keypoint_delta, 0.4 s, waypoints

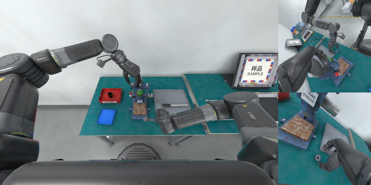R 134 642 256, 0 100 0, 17 0 99, 44, tips 15 17 124, 24 76 126, 6 76 125, -10 40 66, -21 39 59. L -38 387 359, 0 100 0, -93 0 36, 20, tips 14 -29 125, 24 -63 126, 7 -64 125, -10 -43 56, -22 -42 51. Base. Head 0 52. Camera 1443, 0 79 61, 100 0 0

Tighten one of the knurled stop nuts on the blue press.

R500500500501500504500500495t500500500m500500500r500500500l500500500 L501500499531501512468501492t504474490i498514495m499512495r500500500l501500500 B500500500
